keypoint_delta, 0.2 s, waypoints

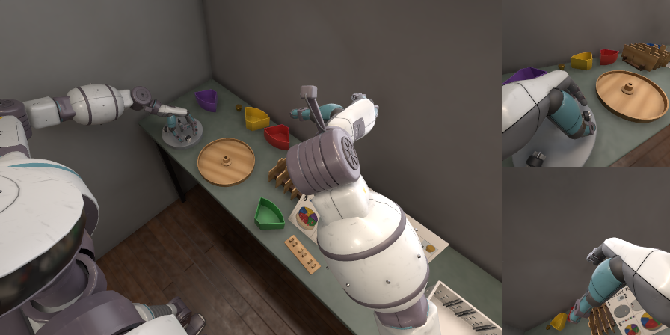R 165 438 464, -21 54 82, 97 -1 25, 119, tips 21 -14 152, 30 130 154, 6 130 154. L -297 966 855, 30 85 -43, -82 0 -58, 27, tips 21 -25 153, 22 -91 155, 9 -54 92. Base. Camera 1024, -1 82 57, 100 1 0

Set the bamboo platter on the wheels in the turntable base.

R500500500t500500500i500500500m500500500 L520495486514490487519491499t500504500i499497500m500500500 B500500500
